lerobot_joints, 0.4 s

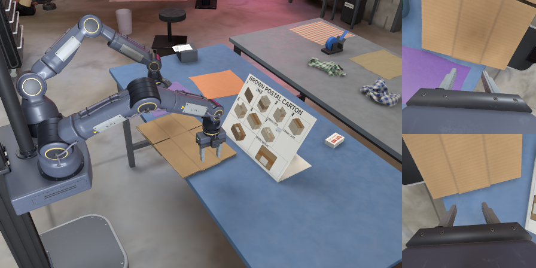R joints 15 56 7 64 -30 60 -79, 600 -313 92, -1 0 -100, 99 -11 -1, 60. L joints -2 58 4 73 -29 54 -54, 583 155 85, 0 -1 -100, -97 -24 0, 60. Torso joints 569. Base. Camera -21 -1268 1083, 41 68 -61, 86 -51 1
{"right_j1.pos": 14.8, "right_j2.pos": 55.8, "right_j3.pos": 7.4, "right_j4.pos": 64.3, "right_j5.pos": -30.2, "right_j6.pos": 60.2, "right_j7.pos": -79.1, "right_grip.pos": 54, "left_j1.pos": -2.1, "left_j2.pos": 58.0, "left_j3.pos": 3.6, "left_j4.pos": 73.0, "left_j5.pos": -28.5, "left_j6.pos": 54.1, "left_j7.pos": -54.1, "left_grip.pos": 55, "t1.pos": 569.3, "forward.pos": 0.0, "left.pos": 0.0, "turn_left.pos": 0.0}

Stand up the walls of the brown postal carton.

{"right_j1.pos": 15.9, "right_j2.pos": 65.1, "right_j3.pos": 9.0, "right_j4.pos": 54.6, "right_j5.pos": -32.5, "right_j6.pos": 59.9, "right_j7.pos": -90.2, "right_grip.pos": 55, "left_j1.pos": 1.5, "left_j2.pos": 62.9, "left_j3.pos": 4.8, "left_j4.pos": 70.2, "left_j5.pos": -31.4, "left_j6.pos": 51.4, "left_j7.pos": -64.1, "left_grip.pos": 55, "t1.pos": 569.5, "forward.pos": 0.1, "left.pos": -0.1, "turn_left.pos": 0.0}
